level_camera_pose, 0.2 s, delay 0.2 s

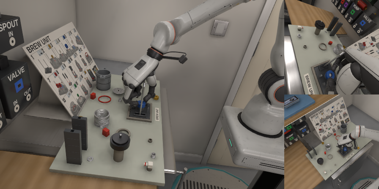R 47 439 670, 13 99 8, -84 16 -52, 13, tips 23 41 155, 25 88 156, 9 63 99, -14 58 89, -31 58 80. Base. Camera 1342, 6 51 86, 99 -12 0
R512610418513599508416516448013t500500500i500500500m500500500r500500500l500500500 B500500500

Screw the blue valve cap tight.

R512610417513599508416516448020t492497500i509504500l501500500
